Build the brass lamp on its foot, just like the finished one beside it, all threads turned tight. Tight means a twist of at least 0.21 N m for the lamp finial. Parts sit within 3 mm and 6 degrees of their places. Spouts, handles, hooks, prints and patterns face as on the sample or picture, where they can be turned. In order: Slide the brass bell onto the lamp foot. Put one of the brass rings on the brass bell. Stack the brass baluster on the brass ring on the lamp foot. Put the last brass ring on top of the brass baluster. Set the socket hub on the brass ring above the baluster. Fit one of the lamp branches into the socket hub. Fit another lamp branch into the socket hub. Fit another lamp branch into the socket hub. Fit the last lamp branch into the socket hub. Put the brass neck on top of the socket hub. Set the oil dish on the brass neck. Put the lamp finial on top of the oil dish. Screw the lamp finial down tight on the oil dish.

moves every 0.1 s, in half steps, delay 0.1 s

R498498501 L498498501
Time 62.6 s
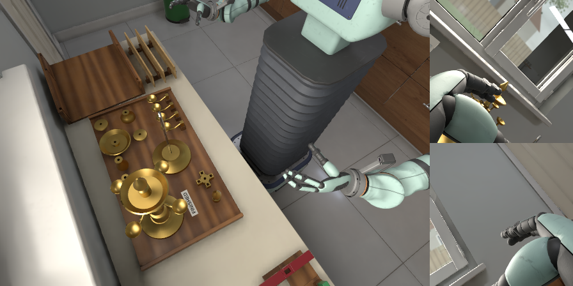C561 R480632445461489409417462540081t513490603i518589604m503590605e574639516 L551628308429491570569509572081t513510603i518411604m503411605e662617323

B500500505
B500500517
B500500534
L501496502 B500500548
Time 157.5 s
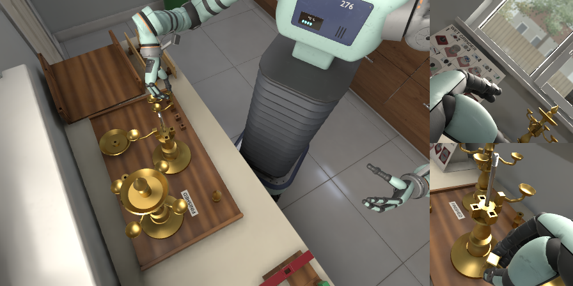C561 R467655378545588483446512417006t512528604i517548605m504546605e482648466 L599646301408491538537509592081t513510603i518411604m503411605e698623347

R498470478500536496500e489494478
R498472473500536496500e486488476
R497476472500536496500e485486472
R495480468501536495500e487488466
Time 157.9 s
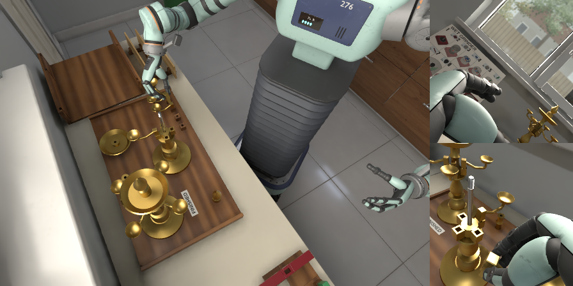C561 R466649372542586472426515435006t512528604i517548605m504546605e479646462 L599646301408491538537509592081t513510603i518411604m503411605e698623347

R496484465501536495500
R495490461500536496500
R493500462498536497500
R492510463499534498500
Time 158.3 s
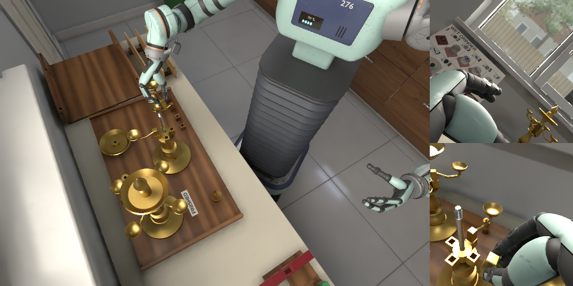C561 R465646363536585462411518457006t512528604i517548605m504546605e477643454 L599646301408491538537509592081t513510603i518411604m503411605e698623348

R494518466501532497500
R495522480499524498500
R499524494499512498500
R501514502
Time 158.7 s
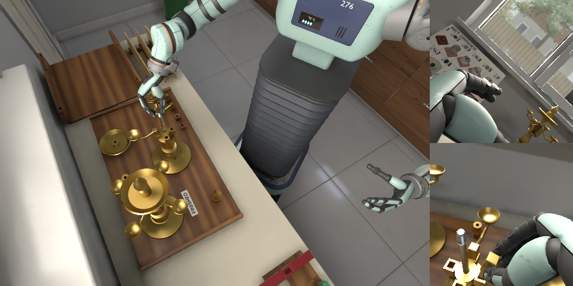C561 R463651356528584454404520479006t512528604i517549605m504546605e478645447 L599646301408491538537509592081t513510603i518411604m503411605e698623348

hold
hold
hold
R499500503502504499500
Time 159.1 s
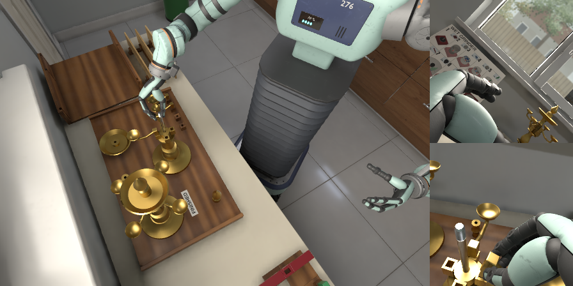C561 R463653356528584453404521480006t512528604i517548605m504546605e479646447 L599646301408491538537509592081t513510603i518411604m503411605e698623348

R499502503501504497500
R499502503
R498502501500496500500
R496502500500488500500
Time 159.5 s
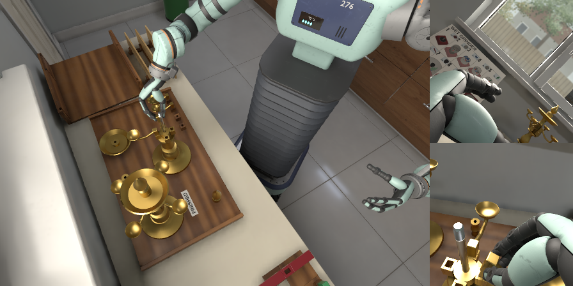C561 R463654356528584453404522481006t512528604i517548605m504546605e479646447 L599646301408491538537509592081t513510603i518411604m503411605e698623348

R494500501500482500500
R493498500499478498500
R492498498497476499500
R492498498498476501500
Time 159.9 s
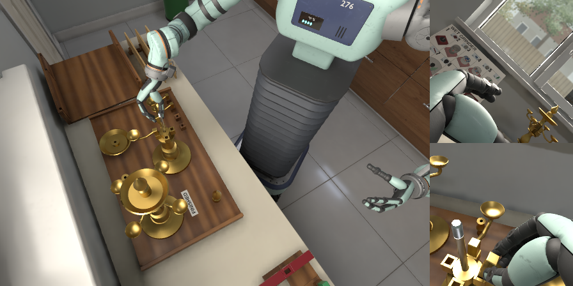C561 R462654355534584457407522470006t512528604i517548605m504546605e478645448 L599646301408491538537509592081t513510603i518411604m503411605e698623348

R493498500500478500500
R495498499502480503500
R498498497502482508500e498500489
R502498496502486515500i499488496m500497499
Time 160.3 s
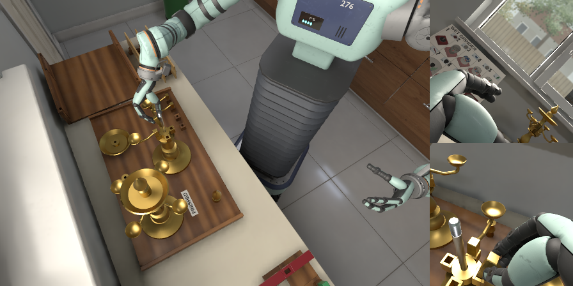C561 R460655355540584464414521455006t513528604i517549605m504546605e477644448 L599646301408491538537509592081t513510603i518411604m503411605e698623348

R507498496502492520500
R504498500501496513500
hold
R501498502501500502500
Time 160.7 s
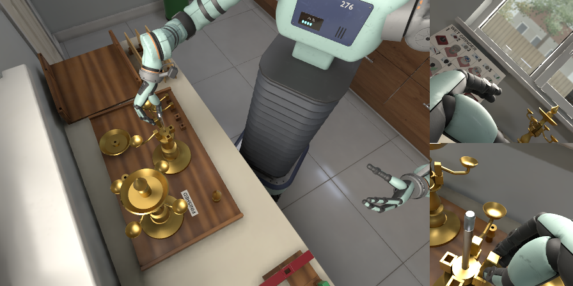C561 R461655354533589468415513448006t513529604i517549606m503546606e477645447 L599646301408491538537509592081t513510603i518411604m503411605e698623348

R501496502
hold
hold
hold
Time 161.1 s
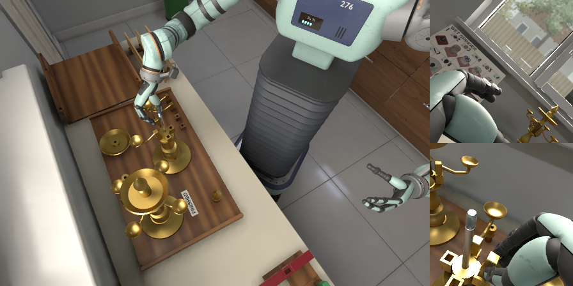C561 R461655354533589468415513449006t513529604i516549606m503546606e477645447 L599646301408491538537509592081t513510603i518411604m503411605e698623348

hold
R505498501500500512500
R510500501503500524500
R510502501503500521500
R507504500504500514500
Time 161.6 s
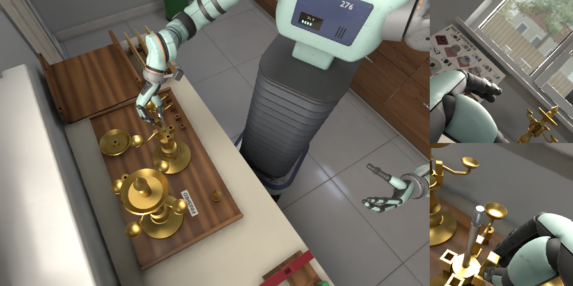C561 R462656354525592469414506449006t513529604i516549606m503546606e478645447 L599646301408491538537509592081t513510603i518411604m503411605e698623348

R503506501502500508500
R501504502
R501502502
R501500502500498500500
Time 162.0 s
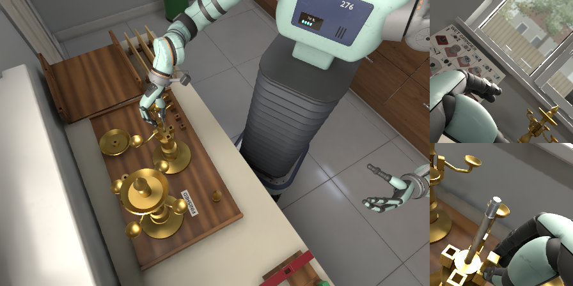C561 R462657353518594471414501449006t513529604i516549606m503546606e478646447 L599646301408491538537509592081t513510603i518411604m503411605e698623348

R497498499500486500500
R493496497500474500500
R492496495500468500500
R492498495498466501500
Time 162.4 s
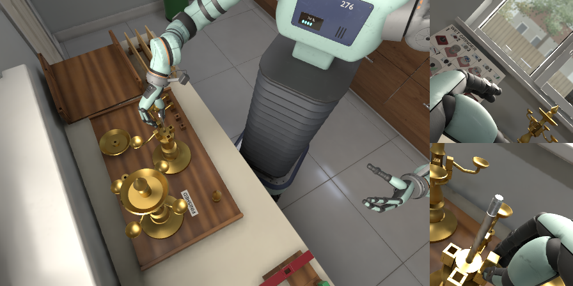C561 R462658353522594474422501438006t513529604i516549606m503546606e477644448 L599646301408491538537509592081t513510603i518411604m503411605e698623348

R494496494498464501500
R494496494500464500500t502513496i500487495
R493496492500466500500
R495496491498466501500
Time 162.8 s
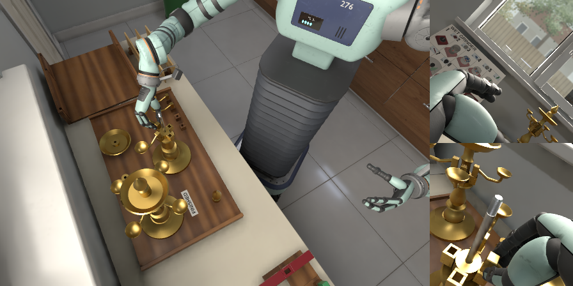C561 R461658352527594480439501421006t513529604i516549606m503546606e475642448 L599646301408491538537509592081t513510603i518411604m503411605e698623348

R498496492498464501500
R498496492500464500500
R499496491500464500500
R499498491500464500500
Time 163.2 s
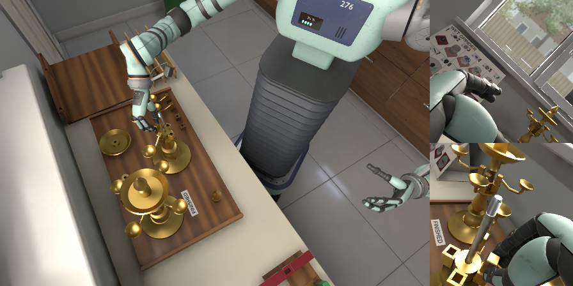C561 R460658350532594487462500407006t512528604i516548606m503545606e473639444 L599646301408491538537509592081t513510603i518411604m503411605e698623348

R499498491500464500500
R501496490500466500500
R502496492498466501500
R502496492498466501500
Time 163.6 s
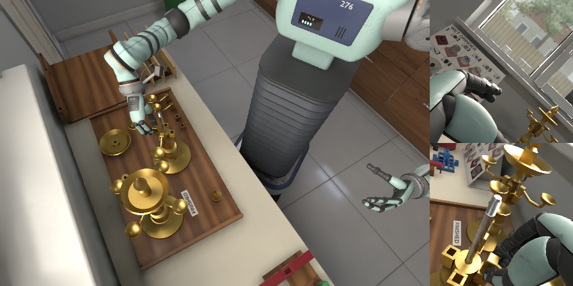C561 R460658347535594497489501401006t512528604i516548606m503545606e473636437 L599646301408491538537509592081t513510603i518411604m503411605e698623348

R502496492501466502500
R503496493501470502500
R502496496500484500500
hold
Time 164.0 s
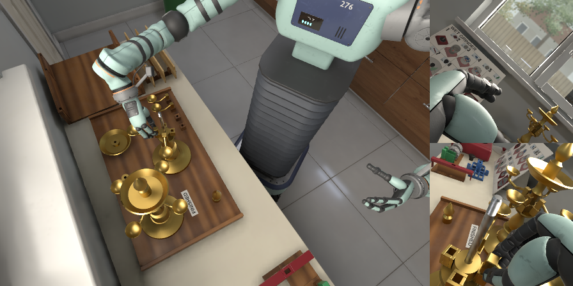C561 R460658346534594505514500401006t512528604i516548606m503545606e472632429 L599646301408491538537509592081t513510603i518411604m503411605e698623348

hold
hold
hold
Rt501507498i500494498m500499499
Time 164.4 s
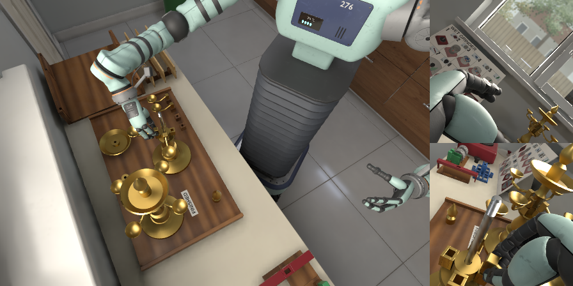C561 R460658345534594506516500401006t512528604i516548606m503545606e472632428 L599646301408491538537509592081t513510603i518411604m503411605e698623348

Rt500499500i500499500m500499500
Ri500501500m500501500
Rt500499500i500502500m500502500
Rt501499500i500502500m500503500
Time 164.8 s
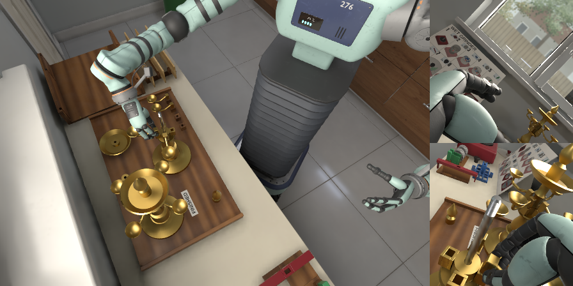C561 R460658345534594506516500401009t511526604i517549606m503546606e472632428 L599646301408491538537509592081t513510603i518411604m503411605e698623348

Rt501498500i500503500m500503500
Rt501496500i500503500m500503500
Rt500497500
Rt500499500i500502500m500505500
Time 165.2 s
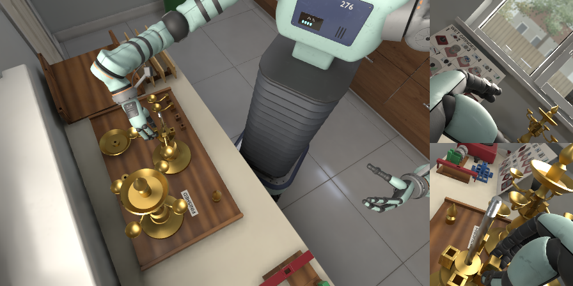C561 R460658345534594506516500401015t512523604i517552606m503550606e472632428 L599646301408491538537509592081t513510603i518411604m503411605e698623348

Rt500502500i501501499
Rm500503499
hold
hold
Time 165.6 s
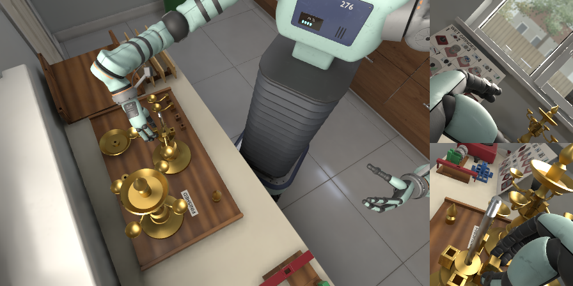C561 R460658345534594506516500401017t512524604i518554605m503554605e472632428 L599646301408491538537509592081t513510603i518411604m503411605e698623348

hold
R497478502t500494500i500506500m500506500
R493462504500498500500t500492500i500509500m500509500
R492462514
R491470531500496500500
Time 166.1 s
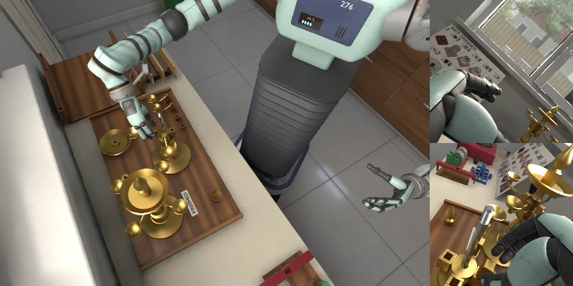C561 R459654346534594506516501401025t512520604i518558605m503559605e471630428 L599646301408491538537509592081t513510603i518411604m503411605e698623348

R488482558499494498500e492502537
R485494584501492497500
R488510596501488497500
R492526596501486495500
